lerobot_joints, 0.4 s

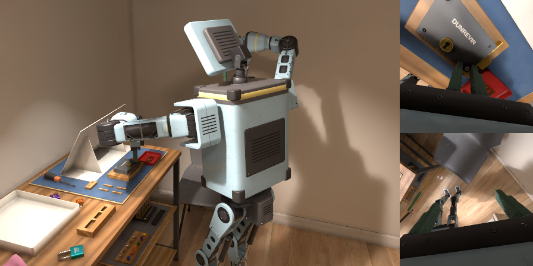R joints -16 137 32 92 131 -86 24, 436 -362 1259, 0 0 -100, 0 -100 0, 110. L joints 85 55 -91 105 -103 79 -63, 436 296 921, 1 1 -100, 91 -40 1, 16. Torso joints 508. Base. Camera -921 972 1728, 71 -58 -40, -62 -79 3
{"right_j1.pos": -15.8, "right_j2.pos": 136.8, "right_j3.pos": 32.0, "right_j4.pos": 92.1, "right_j5.pos": 131.0, "right_j6.pos": -86.2, "right_j7.pos": 24.3, "right_grip.pos": 100, "left_j1.pos": 84.8, "left_j2.pos": 55.3, "left_j3.pos": -91.4, "left_j4.pos": 104.6, "left_j5.pos": -102.8, "left_j6.pos": 78.7, "left_j7.pos": -63.1, "left_grip.pos": 15, "t1.pos": 508.0, "forward.pos": 0.0, "left.pos": 0.0, "turn_left.pos": 0.0}

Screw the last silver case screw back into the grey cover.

{"right_j1.pos": -15.5, "right_j2.pos": 136.7, "right_j3.pos": 32.0, "right_j4.pos": 92.2, "right_j5.pos": 131.0, "right_j6.pos": -86.3, "right_j7.pos": 24.4, "right_grip.pos": 100, "left_j1.pos": 82.6, "left_j2.pos": 55.5, "left_j3.pos": -88.3, "left_j4.pos": 104.9, "left_j5.pos": -103.7, "left_j6.pos": 79.8, "left_j7.pos": -8.8, "left_grip.pos": 15, "t1.pos": 507.6, "forward.pos": -0.1, "left.pos": 0.0, "turn_left.pos": 0.0}
